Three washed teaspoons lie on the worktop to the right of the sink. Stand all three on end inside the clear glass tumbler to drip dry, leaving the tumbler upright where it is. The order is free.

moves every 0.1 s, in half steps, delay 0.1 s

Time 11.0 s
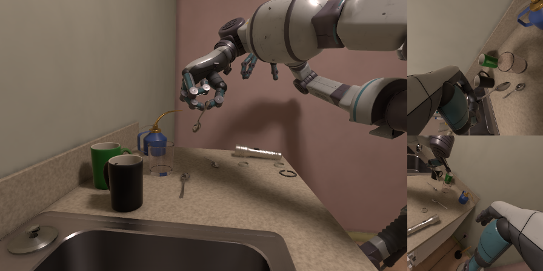C513 R564486507499600500403499476119t521486652i530630654m506630655e652489592 L501511388516579440597499524000t525454633i527433636m509444578e595473339

L424480526471508496500
L424490526471508496500e469536604
L427504524471508496500e467564596
L431518523471508496500e472568594
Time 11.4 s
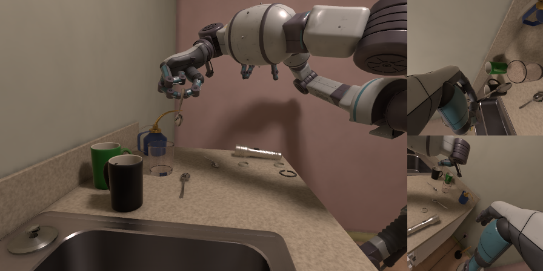C513 R564486507499600500403499476119t521486652i530630654m506630655e652489592 L486506392516565426598499521000t525454633i528433636m509444578e590474361

L443530519474508497500e480558581
L455534518475506499500e487554569
L468532511481506498500e492548546
L479526508487504500500e496532529
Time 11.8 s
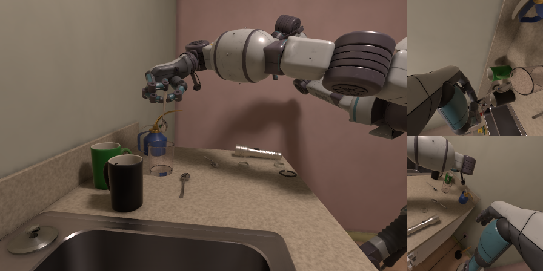C513 R564486507499600500403499476119t521486652i530630654m506630655e652489592 L475510396515551415598500518000t524455633i528433636m509444578e586486379

L487516502
hold
L499504498500502500500
hold
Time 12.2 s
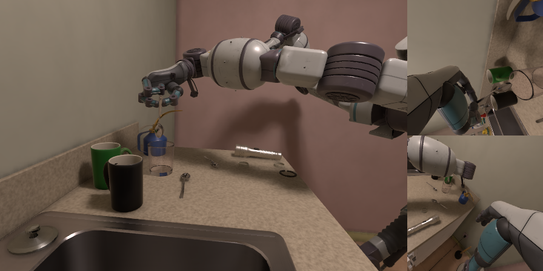C513 R564486507499600500403499476119t521486652i530630654m506630655e652489592 L473512396514547413599500516000t524455633i528433636m509444578e585490384

L500502500
hold
hold
L500506500
L500516500
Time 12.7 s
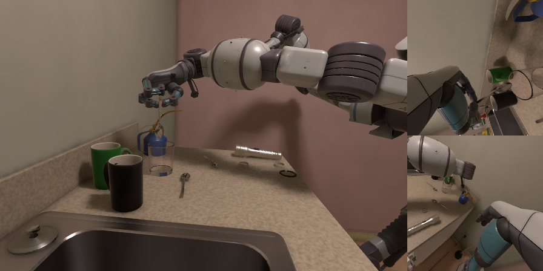C513 R564486507499600500403499476119t521486652i530630654m506630655e652489592 L473512396514547413599500516000t524455633i528433636m509444578e585490383

L499530498
L497542499e491534495
L497550499e490542494
L498556501e494538492
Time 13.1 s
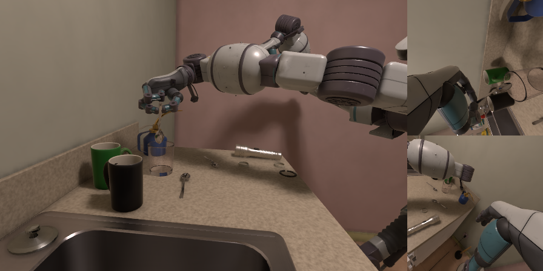C513 R564486507499600500403499476119t521486652i530630654m506630655e652489592 L473517396514547413599500516000t524455633i528433636m509444578e584493382

L500552500
L501548502
L503542501
L500538500
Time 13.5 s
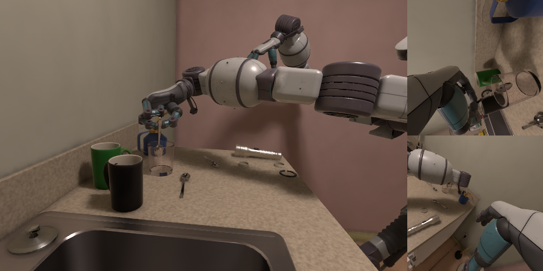C513 R564486507499600500403499476119t521486652i530630654m506630655e652489592 L473528396514547413599500516000t524455633i528433636m509444578e583500381

L500528500
L500518500
L500510500
L500506500
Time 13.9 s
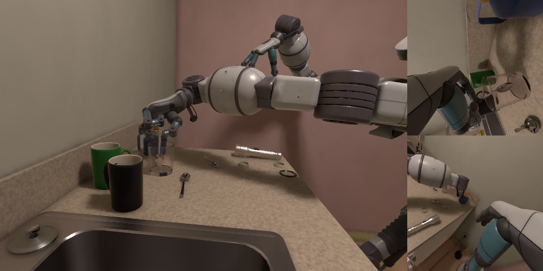C513 R564486507499600500403499476119t521486652i530630654m506630655e652489592 L473534396514547413599500516000t524455633i528434636m509444578e583503380

Lt501495499i501508494
hold
hold
Lt500496498i501504498
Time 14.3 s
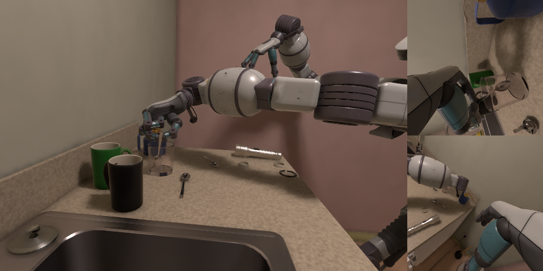C513 R564486507499600500403499476119t521486652i530630654m506630655e652489592 L473535396514547413599500516000t524456634i528435634m509444578e583504380

Lt499500499i499495502m500500502
Lt500503500i499492503m500502509
Lt500507500i498489502m500501510
Lt500509500i498488501m500502509
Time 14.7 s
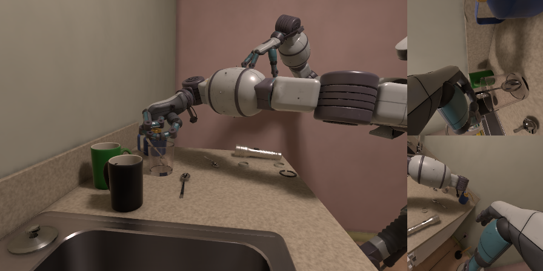C513 R564486507499600500403499476119t521486652i530630654m506630655e652489592 L473535396514547413599500516000t524454633i528434634m509445581e583504380

Lt500509500i499490501m500500507
Lt500505500m500500503
Lt500501500i500497500m500499503
hold
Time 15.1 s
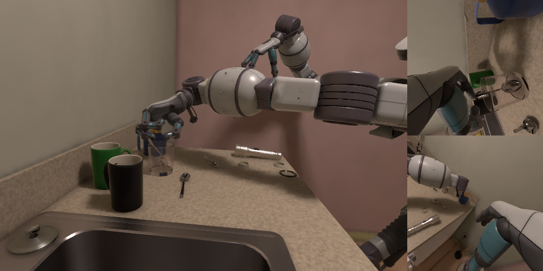C513 R564486507499600500403499476119t521486652i530630654m506630655e652489592 L473535396514547413599500516010t524464633i526421636m509446591e583504380

hold
L503494496503500501500
L504488494507500501500
L507478488516502501500
L512472483526502503500
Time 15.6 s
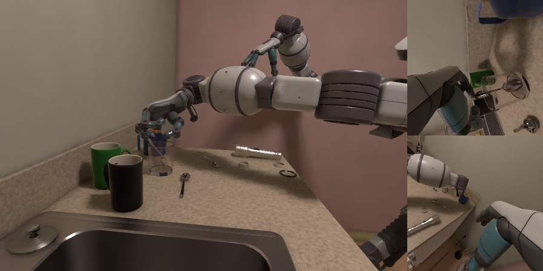C513 R564486507499600500403499476119t521486652i530630654m506630655e652489592 L473534396513549414599500516010t524463633i526420635m509445593e583503378

L518472473533502504500
L523482469536502505500e510486402
L524496464538504504500e512496394
L524508464540504505500
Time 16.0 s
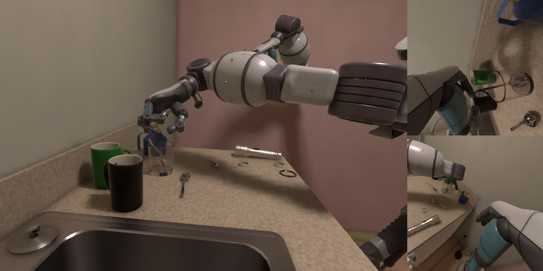C513 R564486508499600499403499476119t521486652i530630654m506630655e652489592 L476530392510566425599500513010t524463633i526420635m509445593e583500362

L526524463539502503500
L528536462539502503500
L528550462539502503500
L529558459539502503500
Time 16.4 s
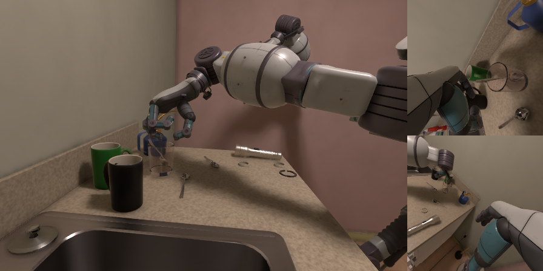C513 R564486507499600499403499476119t521486652i530630654m506630655e651489592 L481534386505583445599500510010t524463633i526420635m509445593e587505341

L527566460539502503500e537564404
L526568463539502503500
L525568465538504501500
L524564468538504501500
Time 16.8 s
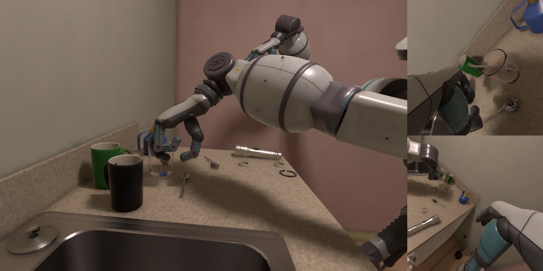C513 R564486507499600499403499476119t521486652i530630654m506630655e652489592 L487547379502595469600501509010t524463633i526420635m509445593e595518321

L519554471536502500500
L515544477531502500500
L511530486522502500500
L507520492514502502500
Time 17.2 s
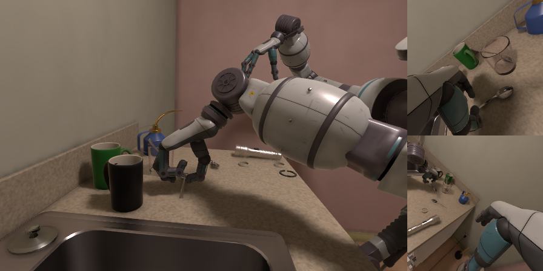C513 R564486507499600500403499476119t521486652i530630654m506630655e652489592 L491558374501600493600500506010t524463633i526420635m509445593e603531308

L503508496507500501500
hold
hold
L500502500e499494498
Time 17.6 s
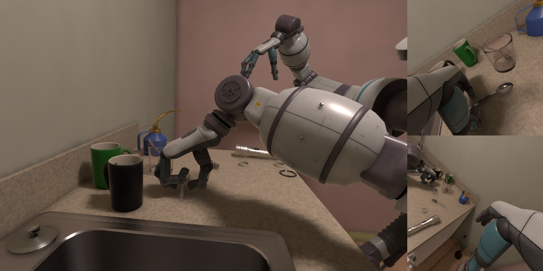C513 R564486507499600500403499476119t521486652i530630654m506630655e652489592 L492561373500600500600500506010t524463633i526420635m509445593e606534305

L500506500500498500500e501496497
L501510497
L501512497502496499500
L501512497
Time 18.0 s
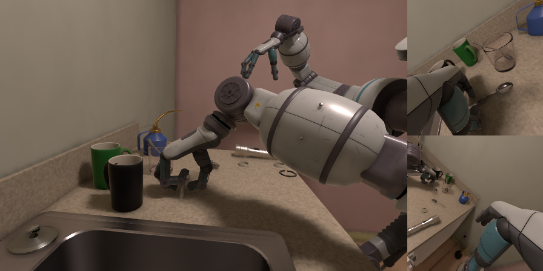C513 R564486507499600500403499476119t521486652i530630654m506630655e652489592 L492562373500600500600500506010t524463633i526420635m509445593e606534305

L500510500
L500510500
L500510500
L500512500
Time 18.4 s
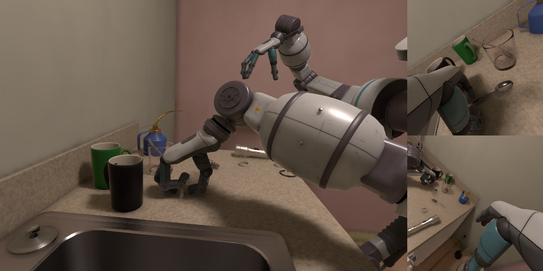C513 R564486507499600500403499476119t521486652i530630654m506630655e652489592 L492564373500600501600500508010t524463633i526420635m509445593e606535305

L500498500
L500498500i499500501
hold
hold
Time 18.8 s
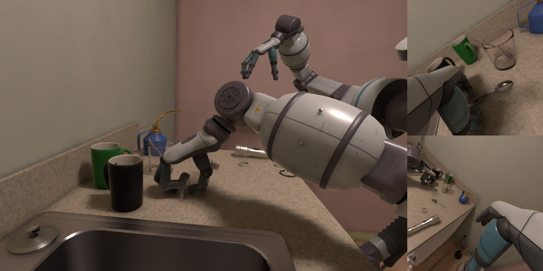C513 R564486507499600500403499476119t521486652i530630654m506630655e652489592 L492564373500600501600500508010t524463633i526420635m509445593e606536305

hold
hold
Lt500497500i500503500
Lt500495500i500505500
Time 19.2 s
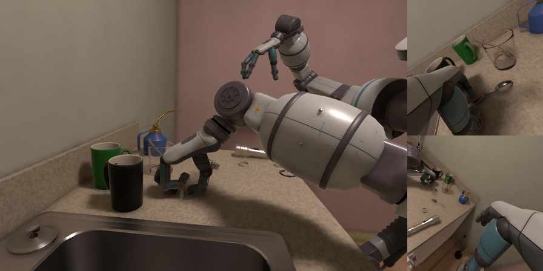C513 R564486507499600500403499476119t521486652i530630654m506630655e652489592 L492564373500600501600500508010t524463633i526420635m509445593e606536305

Li501505500
Li501505500
Lt500498500i501505500
Lt500498500i500505500
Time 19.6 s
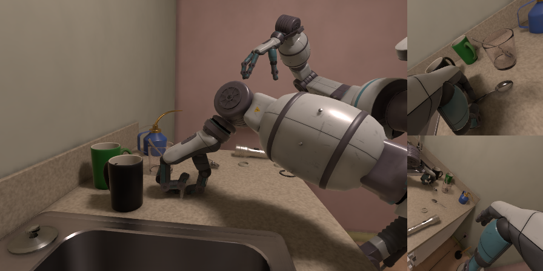C513 R564486507499600500403499476119t521486652i530630654m506630655e652489592 L492564373500600501600500508002t524459633i527426635m509445593e606536305

Lt500497500i500505500
Lt500496500i500505500
Lt500496500i501505500
Lt500496500
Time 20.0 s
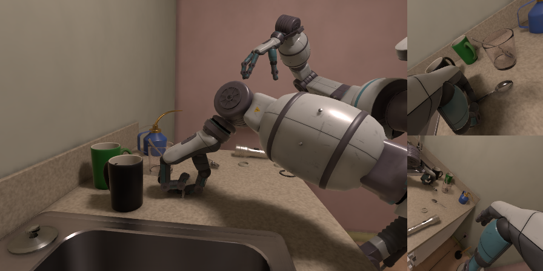C513 R564486507499600500403499476119t521486652i530630654m506630655e652489592 L492564373500600501600500508000t524455634i527432635m509445593e606536305

L500502500t500500499i500501499
L500504500t500497498i500503498m500500498
Lt501495496i501506496m500501496
Lt501493497
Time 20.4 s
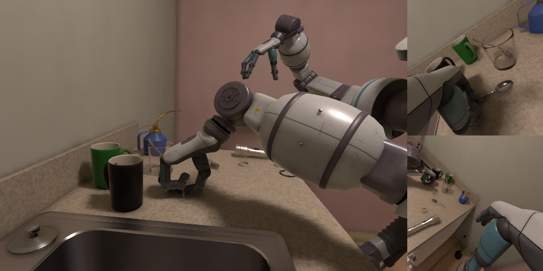C513 R564486507499600500403499476119t521486652i530630654m506630655e652489592 L492564373500600501600500508000t524455633i527433635m509445592e606536305

Lt501493497i501507497m500500496
Lm500500496
Lm500500496
Lm500500496
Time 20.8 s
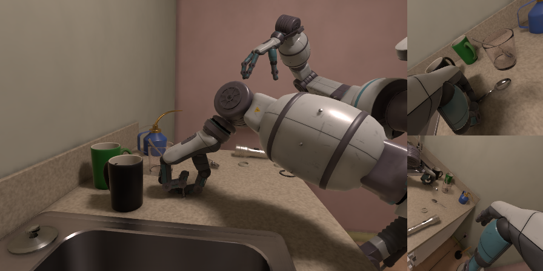C513 R564486507499600500403499476119t521486652i530630654m506630655e652489592 L492564373500600501600500508000t524455633i527433635m509446587e606536305

hold
Lm500500496
hold
Lm500500496
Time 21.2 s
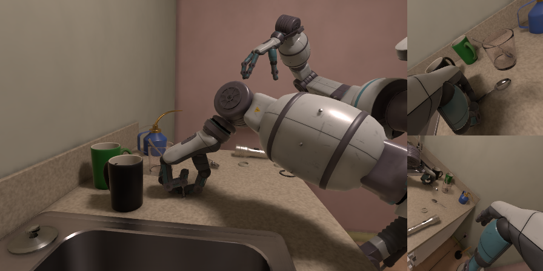C513 R564486507499600500403499476119t521486652i530630654m506630655e652489592 L492564373500600501600500508000t524455633i527433636m509446582e606536305

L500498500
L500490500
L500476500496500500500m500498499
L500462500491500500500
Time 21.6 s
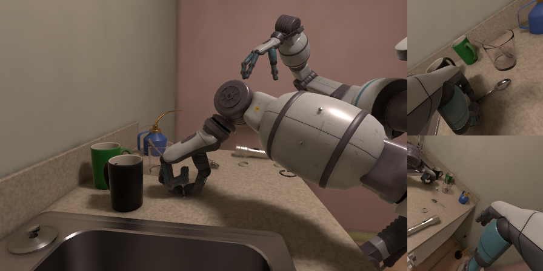C513 R564486507499600500403499476119t521486652i530630654m506630655e652489592 L492563373500600500600500508000t524455633i527433636m509446579e606535305

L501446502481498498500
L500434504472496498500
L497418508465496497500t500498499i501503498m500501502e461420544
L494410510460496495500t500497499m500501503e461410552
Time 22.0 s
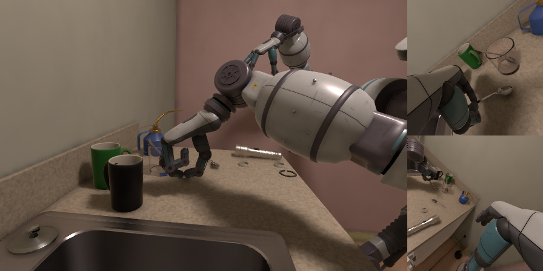C513 R564486507499600500403499476119t521486652i530630654m506630655e652489592 L492551373501599486600500509000t524454633i528434636m509444579e603528308

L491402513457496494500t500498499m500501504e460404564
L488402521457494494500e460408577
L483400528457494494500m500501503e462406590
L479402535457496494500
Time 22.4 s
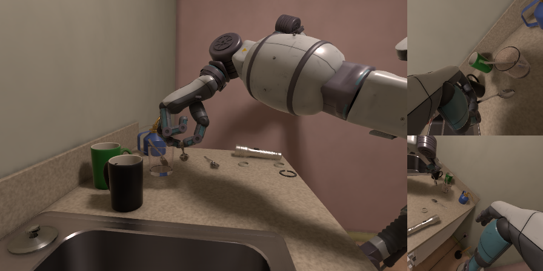C513 R564486507499600500403499476119t521486652i530630654m506630655e652489592 L490532374506591459599499513000t524454633i528434636m509445583e595510320

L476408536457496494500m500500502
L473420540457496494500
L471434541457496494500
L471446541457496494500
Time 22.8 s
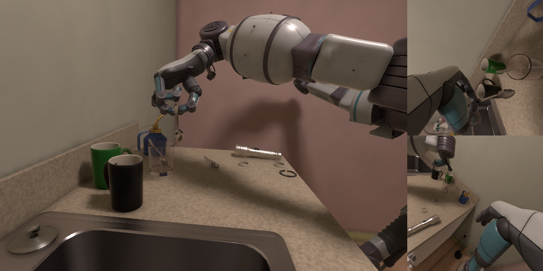C513 R564486507499600500403499476119t521486652i530630654m506630655e652489592 L486513380512575435599499517000t524454633i528434636m509445585e588494342

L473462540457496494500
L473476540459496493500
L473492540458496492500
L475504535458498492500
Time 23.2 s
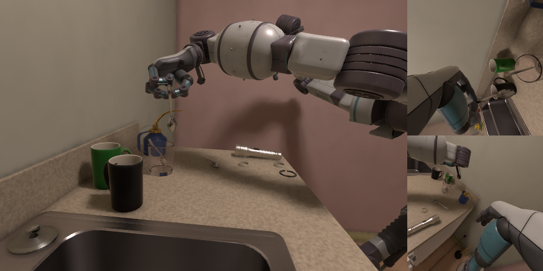C513 R564486507499600500403499476119t521486652i530630654m506630655e652489592 L481505387518553417598499521000t524454633i528434636m509445585e585487366

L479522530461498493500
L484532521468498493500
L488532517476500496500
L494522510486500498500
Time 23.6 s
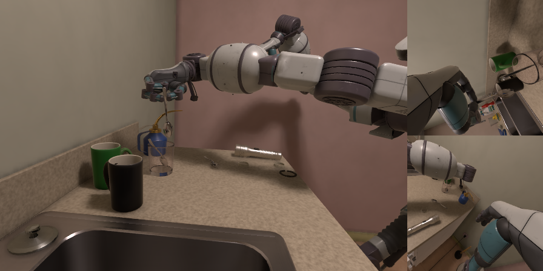C513 R564486507499600500403499476119t521486652i530630654m506630655e652489592 L477508393523530407597499524000t524454633i528434636m509445585e585492387

L497512504493500499500
hold
L500502500
L500502500500502500500
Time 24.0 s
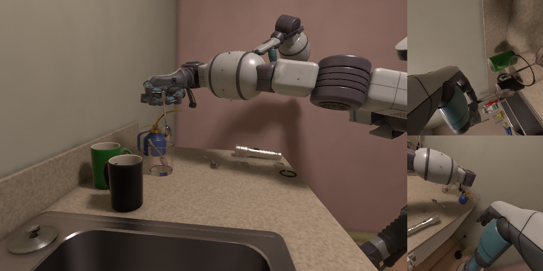C513 R564486507499600500403499476119t521486652i530630654m506630655e652489592 L476510394523525406597500524000t524454633i528434636m509445585e585495391

hold
hold
hold
L498504505502500504500
L496510511506500508500
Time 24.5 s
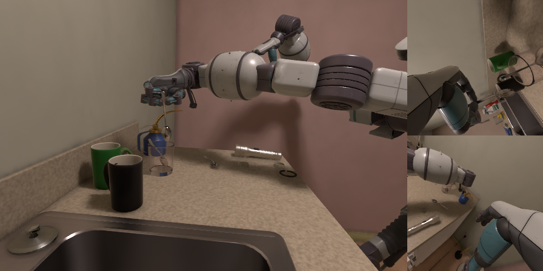C513 R564486507499600500403499476119t521486652i530630654m506630655e652489592 L476510393522525406597500523000t524454633i528434636m509445585e585495390

L498524519509500513500
L499538521511500519500
L499552516511500517500
L502558508508500512500
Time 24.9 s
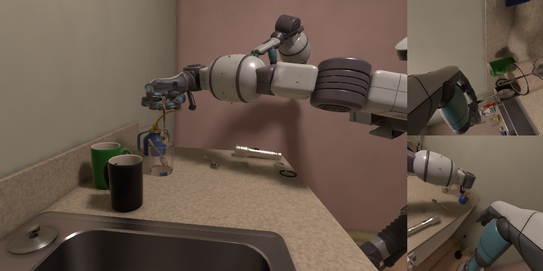C513 R564486507499600500403499476119t521486652i530630654m506630655e652489592 L476515397520533408597507523000t524454633i528434636m509445585e584497390

L503558505
L500554504501500502500
L500548504
L499538503e499532498
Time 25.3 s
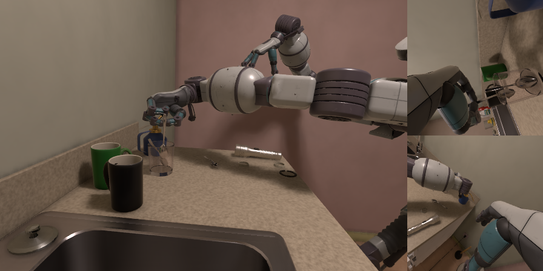C513 R564486507499600500403499476119t521486652i530630654m506630655e652489592 L476526398518537409596512524000t524454633i528434636m509445585e583503387

L501530502e498530496
L500520500e499524498
L500512500
hold
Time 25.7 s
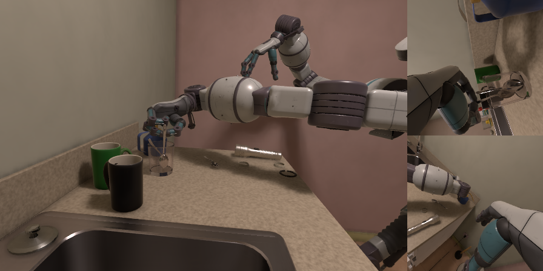C513 R564486507499600500403499476119t521486652i530630654m506630655e652489592 L476533399518537409596512524000t524454633i528434636m509445585e583509387

hold
hold
Lt500499500i500502499
Lt501500500i500501500
Lt500501500i500499500
